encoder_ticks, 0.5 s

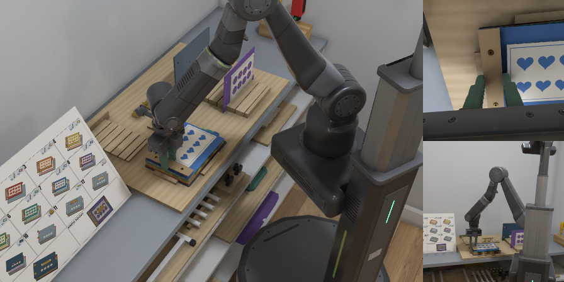R joints -78 44 95 0 41 48, 221 440 867, 0 0 -100, 49 -87 0, 27. Torso joints 474. Base. Camera -764 841 1961, 63 -35 -69, -49 -87 -1
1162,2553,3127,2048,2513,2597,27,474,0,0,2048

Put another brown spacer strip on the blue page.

1162,2559,3129,2048,2505,2597,0,474,0,0,2048
